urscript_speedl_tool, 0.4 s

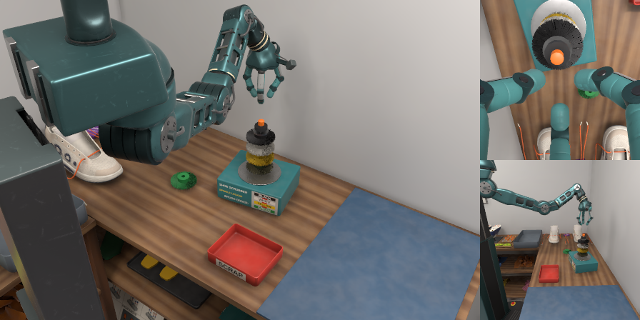R 65 690 1235, 0 100 0, -92 0 -39, 31, tips 0 -24 153, 21 12 153, -21 12 153. Base. Camera 1839, 0 60 80, 100 0 0

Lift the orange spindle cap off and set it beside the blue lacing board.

speedl(in_tool([0.001, -0.001, 0.084, 0.00, 0.00, 0.00]), a=5)
rq_move(201)
set_thumb([0.000, 0.000, 0.000])
set_index([0.000, 0.000, 0.000])
set_middle([0.000, 0.000, 0.000])
set_base([0.000, 0.000, 0.000])
